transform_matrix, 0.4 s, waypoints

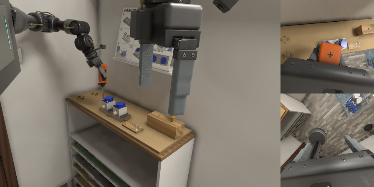R 441 -396 467, 0 0 -100, 0 -100 0, 110. L 488 474 256, 50 6 -86, 12 -99 0, 42. Base. Camera 316 -661 570, 31 88 -35, 95 -32 5
right matrix: 1.000 0.000 -0.001 0.441 0.000 -1.000 0.000 -0.396 -0.001 0.000 -1.000 0.467; gripper: 0.110
left matrix: 0.857 0.124 0.500 0.488 0.107 -0.992 0.063 0.474 0.504 -0.001 -0.864 0.256; gripper: 0.042
base: 0.000 0.000 0.000

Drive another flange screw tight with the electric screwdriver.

left matrix: 0.858 0.125 0.499 0.488 0.109 -0.992 0.062 0.474 0.503 0.001 -0.864 0.261; gripper: 0.032
base: 0.000 0.000 0.001
